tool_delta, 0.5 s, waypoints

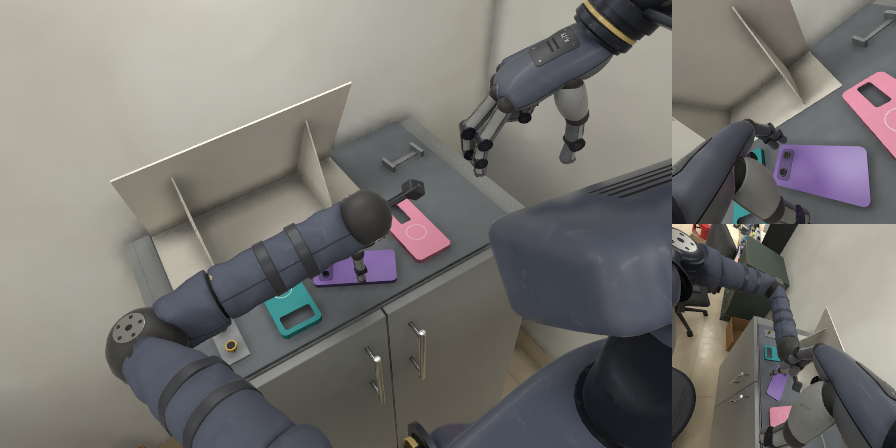R 159 371 431, 1 100 0, -100 1 1, 77, tips 15 1 124, 24 93 125, 6 93 126, -10 40 66, -22 39 59. L -67 674 560, 0 100 1, 57 1 -82, 86, tips 15 4 124, 24 -97 126, 6 -97 126, -10 -40 66, -21 -40 59. Base. Camera 739, -9 72 69, 99 12 0

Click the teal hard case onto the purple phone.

R500500500500500500499t500500500i500500500m500499500r500500500l500500500 L452486496500499427499t500500500i500500500m500500500l500500500 B500500500
